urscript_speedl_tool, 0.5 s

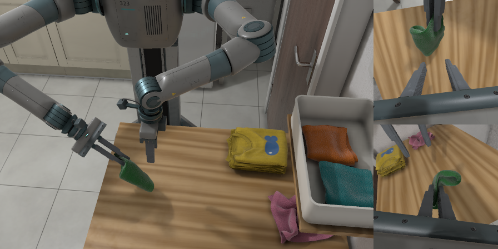R -222 1032 785, 77 59 -24, -52 37 -77, 11. L -121 965 768, -5 100 0, 9 0 100, 49. Base. Camera 1184, -1 74 68, 100 1 0

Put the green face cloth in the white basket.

speedl(in_tool([0.006, -0.015, 0.013, 0.06, -0.36, -0.51]), a=5) # right
rq_move(244) # right
speedl(in_tool([0.000, 0.000, 0.000, 0.00, 0.00, 0.00]), a=5) # left
rq_move(158) # left
set_base([0.000, 0.000, 0.000])
